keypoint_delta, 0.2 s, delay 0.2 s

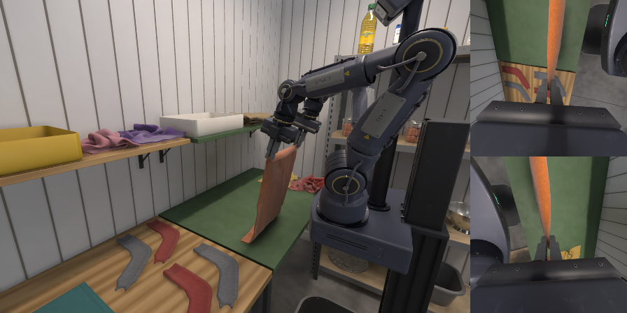R 274 206 961, -24 95 18, -76 -30 57, 5. L 123 205 754, -24 96 18, 77 30 -57, 5. Base. Camera 585, 0 27 96, 100 -1 0

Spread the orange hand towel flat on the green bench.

R519451490494500503487495507 L521452487495500503488495507 B500500500
